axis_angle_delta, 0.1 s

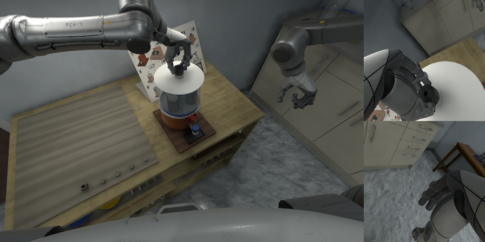R 490 -465 205, 0 0 -100, -51 -86 0, 42, tips 14 22 134, 26 79 135, 7 80 135, -11 44 71. L 594 -43 316, -2 1 -100, -60 80 2, 28, tips 15 -28 134, 26 -73 136, 6 -72 135, -11 -45 63. Base. Head -6 56. Camera 127 -8 667, 56 -6 -83, -10 -100 0

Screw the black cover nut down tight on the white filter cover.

right position: 0.0 -0.1 0.0; gripper: 4.2; thumb: 0.0 0.0 0.0; middle: 0.0 0.0 0.0; ring: 0.0 0.0 0.0
left position: 0.0 0.0 -0.1; rotation: -0.02 0.01 -1.00 25.9; gripper: 1.4; thumb: 0.0 -1.4 -0.4; index: -0.1 0.9 -0.2; middle: 0.0 0.6 -0.2; ring: 0.0 -0.1 -0.2
base: 0.0 0.0 0.0
head: 0.0 -0.1
